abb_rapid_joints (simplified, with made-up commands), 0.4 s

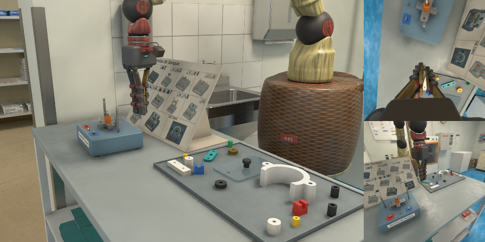R joints 26 30 25 73 1 51 67, 640 -290 163, 0 0 -100, -100 6 0, 4. Torso joints 310. Camera 1337 393 401, -76 -58 -28, -61 79 0
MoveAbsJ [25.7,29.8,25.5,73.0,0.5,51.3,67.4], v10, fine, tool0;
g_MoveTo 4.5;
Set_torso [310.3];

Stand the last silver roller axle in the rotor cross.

MoveAbsJ [32.5,33.7,21.1,66.2,-0.1,58.8,63.2], v300, fine, tool0;
g_MoveTo 0.0;
